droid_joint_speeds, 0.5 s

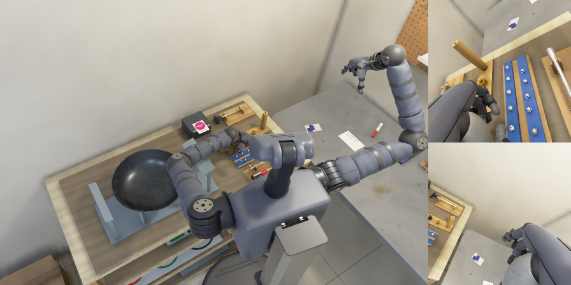R joints 13 100 37 97 101 -102 13, 373 -483 561, 0 0 -100, 100 0 0, 72, tips 15 -12 123, 15 106 124, 6 44 74, -10 40 66, -21 39 59. L joints 68 4 -93 71 62 -43 15, 543 -145 65, -1 0 -100, -52 85 1, 7, tips 17 -31 106, 18 -63 108, 6 -44 74, -10 -40 65, -21 -39 59. Torso joints 730. Base. Camera -411 393 1478, 58 -23 -78, -35 -94 2

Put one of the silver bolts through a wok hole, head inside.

[0.00, 0.00, 0.00, 0.00, 0.00, 0.00, 0.00, 0.26, 0.000, 0.000, 0.000, 0.000, 0.000, 0.000, 0.000, 0.000, 0.000, 0.000, 0.000, 0.000, 0.000, 0.000, 0.000, 0.06, -0.01, -0.10, -0.01, 0.06, 0.07, 0.04, 0.90, 0.000, 0.000, 0.000, 0.000, 0.000, 0.000, 0.000, 0.000, 0.000, 0.000, 0.000, 0.000, 0.000, 0.000, 0.000, 0.000, 0.000, 0.000, 0.000]
